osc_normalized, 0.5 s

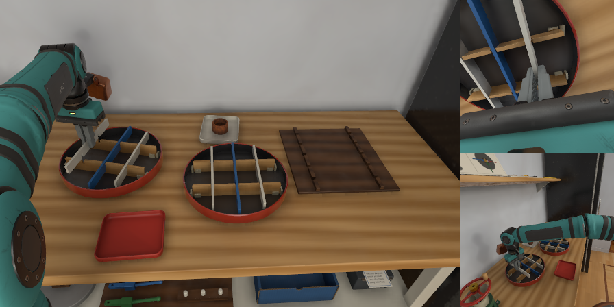R 699 212 946, 0 0 -100, 10 100 0, 5. Camera 42 -203 1475, 77 4 -63, 6 -100 2

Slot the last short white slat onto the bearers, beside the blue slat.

[0.001, 0.000, -0.128, -0.001, 0.005, -0.002, 1.00]
